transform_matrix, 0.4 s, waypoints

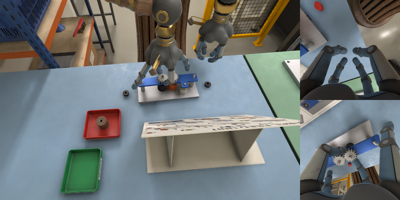R 541 -174 97, 0 0 -100, -98 -18 0, 41, tips 0 -29 178, 126 0 173, -1 32 178, -116 0 177. L 451 68 78, 0 0 -100, -99 -14 0, 32, tips 0 26 179, 26 0 179, 0 -26 178, -26 0 179. Base. Camera 961 -308 630, -52 9 -85, 22 97 -3
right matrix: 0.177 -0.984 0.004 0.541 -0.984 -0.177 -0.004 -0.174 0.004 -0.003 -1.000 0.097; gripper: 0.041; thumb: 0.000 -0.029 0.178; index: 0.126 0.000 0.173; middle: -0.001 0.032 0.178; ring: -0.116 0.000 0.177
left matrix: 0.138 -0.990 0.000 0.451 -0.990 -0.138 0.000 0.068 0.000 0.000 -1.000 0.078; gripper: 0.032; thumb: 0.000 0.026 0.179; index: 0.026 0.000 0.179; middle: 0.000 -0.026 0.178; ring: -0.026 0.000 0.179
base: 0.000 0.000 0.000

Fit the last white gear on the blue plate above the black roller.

right matrix: 0.176 -0.984 0.006 0.542 -0.984 -0.176 0.004 -0.174 -0.003 -0.006 -1.000 0.097; gripper: 0.045; thumb: 0.000 -0.032 0.179; index: 0.127 0.000 0.173; middle: -0.001 0.033 0.178; ring: -0.117 0.000 0.177
left matrix: 0.144 -0.989 0.003 0.452 -0.990 -0.145 -0.002 0.068 0.003 -0.003 -1.000 0.078; gripper: 0.031; thumb: 0.000 0.025 0.179; index: 0.027 0.000 0.179; middle: 0.000 -0.025 0.179
